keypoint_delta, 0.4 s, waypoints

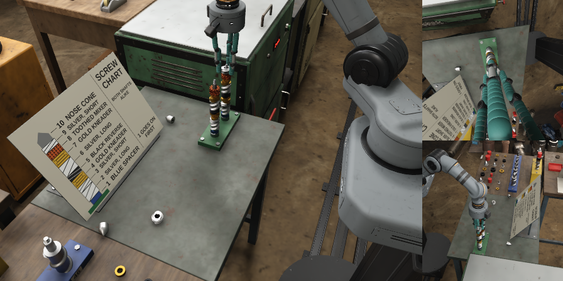R 43 613 945, 1 100 -1, 98 -1 18, 31. Base. Camera 841, 0 70 71, 100 1 0

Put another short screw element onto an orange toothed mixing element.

R500500500484500497516500503
